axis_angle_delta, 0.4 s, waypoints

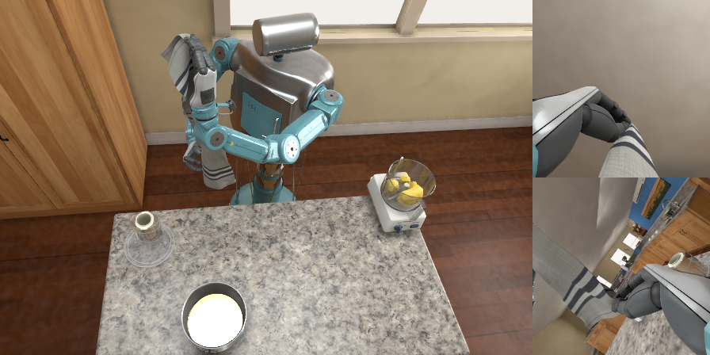R 447 10 256, 7 98 21, 100 -7 1, 0, tips 15 42 124, 21 51 126, 2 49 124. L 496 61 799, -29 -77 57, -20 -53 -82, 0, tips 17 -44 123, 22 -55 126, 8 -51 125. Camera 975 607 1289, -49 -31 -81, -61 79 7

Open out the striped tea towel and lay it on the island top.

right thumb: 0.5 3.7 -2.0; index: -0.3 -2.5 -1.4; middle: 0.3 -1.0 -0.5
left position: 0.0 0.0 0.0; rotation: 0.09 0.20 -0.98 0.1; thumb: 0.2 -3.0 -1.7; index: -0.3 2.5 -1.3; middle: -0.3 1.1 -0.6
